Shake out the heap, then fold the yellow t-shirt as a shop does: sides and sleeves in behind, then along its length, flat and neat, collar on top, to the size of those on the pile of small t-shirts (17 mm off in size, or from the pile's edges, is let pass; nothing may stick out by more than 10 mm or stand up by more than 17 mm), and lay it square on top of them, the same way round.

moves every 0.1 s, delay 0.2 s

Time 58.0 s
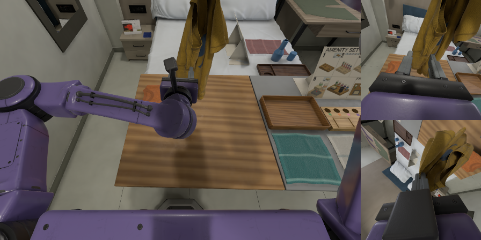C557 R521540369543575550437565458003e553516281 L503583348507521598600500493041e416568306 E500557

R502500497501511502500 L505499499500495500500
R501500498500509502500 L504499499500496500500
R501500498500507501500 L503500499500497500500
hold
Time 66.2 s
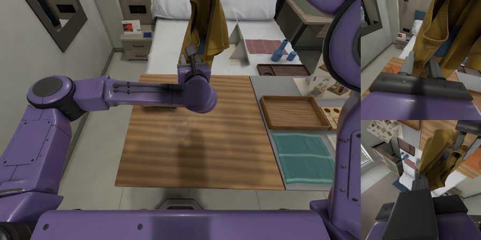C557 R523540367550576541427562473003e547519282 L509586369491517598600500509035e430572309 E500557

L500500499500500500490
hold
hold
L500499500
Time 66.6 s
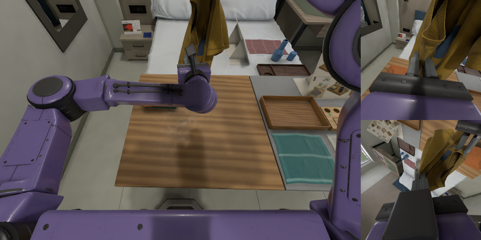C557 R523540367550576541427562473003e547519282 L509586369491517598600500509015e430572309 E500557

L500499500500500500493
L500499500500500500493
L500500500
hold
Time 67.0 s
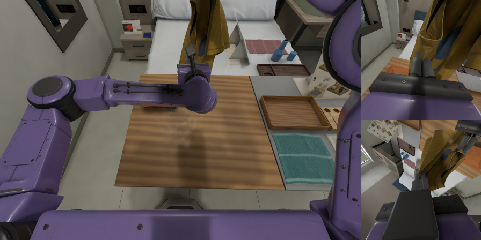C557 R523540367550576541427562473003e547519282 L509586369491517598600500509007e430572309 E500557

hold
hold
hold
hold
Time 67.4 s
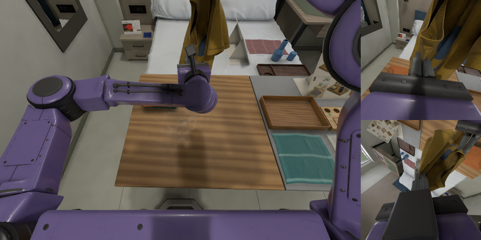C557 R523540367550576541427562473003e547519282 L509586369491517598600500509007e430572309 E500557

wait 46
R500500499500499501500 L499499499500501502500
R501501498500497500500 L498499498499502503500
R503501498501495500500 L497499498499504505500
R504502497501494500500 L495499497499505507500
R505503496501492500500 L493499496499506509500
R505505495502490499500 L492499496498508511500
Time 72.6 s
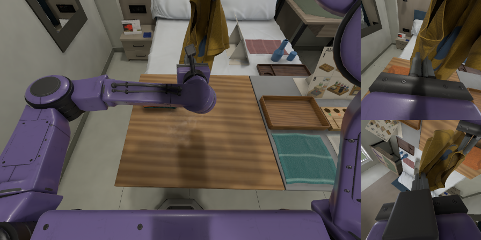C557 R523540367549576542427562471003e549518281 L508586368492518598600503507007e429572309 E500557

R507505495502488499500 L490498495497509513500
R508506494502486499500 L489497495497511515500
R509507494502485499500 L488496494497511516500
R509508493502485499500 L487496494497512517500
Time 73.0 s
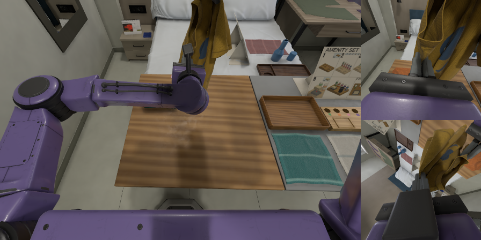C557 R525542366545575548431564465003e557515279 L506586367498519598599514499007e423571308 E500557

R509510493502484499500 L487495493497512517500
R509511493502484499500 L486494493497512517500
R509511493503484499500 L486494493497512517500
R509512493503484499500 L487493494497512517500e475497488
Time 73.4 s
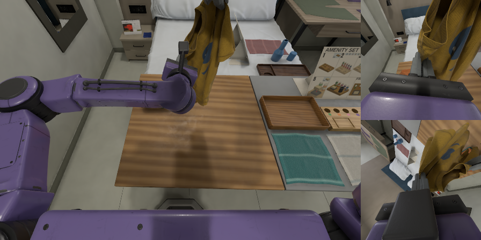C557 R528544364537573557439565456003e569513276 L502585365507523597594531486007e414569305 E500557

R510512494502484499500 L487492494496512517500e475495487
R509513494502484499500 L488491494496512517500
R508514494502484499500 L488490493497512517500
R507515493502484499500 L488490493497512517500
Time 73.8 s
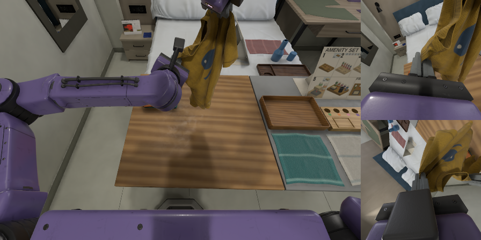C557 R531548362527571565448568448003e581514274 L497583363515528595584548473007e406568301 E500557

R507515493502484499500 L489489493497512517500
R507515493503484499500 L489489494496512517500
R507515494503484499500 L490489494496512517500
R506516494502484499500 L491489493497513517500
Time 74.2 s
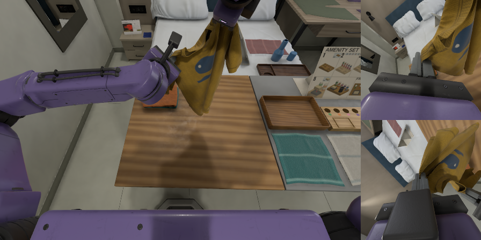C557 R533553360516569570459570441003e592517272 L494579361521535591569561461007e399564297 E500557

R505516494502484499500 L492488493497513517500
R504516494502485499500 L492488493497512517500
R503516494503485499500 L493488493496512517500
R502516494503484499500 L493489493496512517500
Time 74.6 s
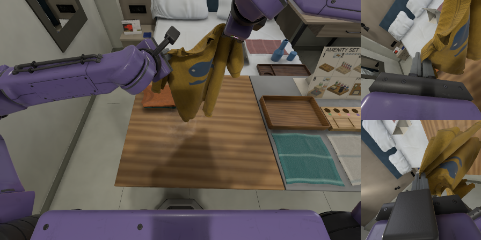C557 R535558358504567574470572437003e602522270 L490576359526543587550571450007e395560293 E500557

R502515494503484499500 L494490493497512517500
R501515494502484499500 L495490494497512517500
R501513494502486499500 L496491494497511516500
R500512495502487499500 L496492495497510514500
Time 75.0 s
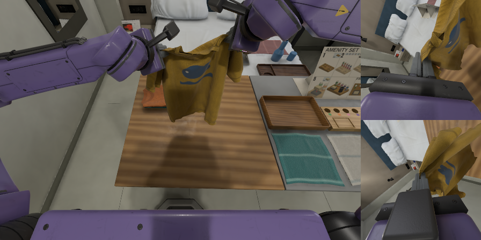C557 R536563356492564576482574435003e611528268 L488572357528551581529576442007e393556290 E500557

R500510495502489499500 L497493495497508512500
R500508496502490499500 L498494496498507510500
R499506497501492499500 L499496497498506508500
R500504498501494499500 L499497498499504506500
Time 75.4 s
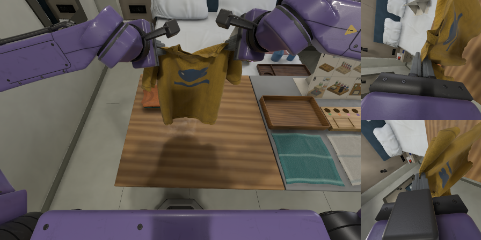C557 R536567355481563575493576435003e616534266 L487570355528558576509577437007e393552288 E500557

hold
R500502499 L499499499
hold
L500499499500501500500
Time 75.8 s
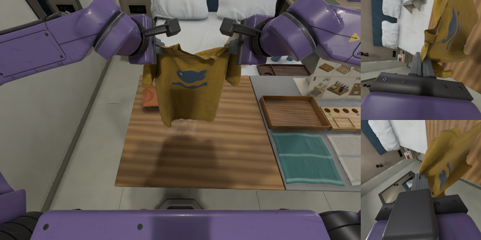C557 R536568354476562575499577436003e619536266 L487569355527562574500577436007e393550288 E500557

hold
L500500500
hold
hold
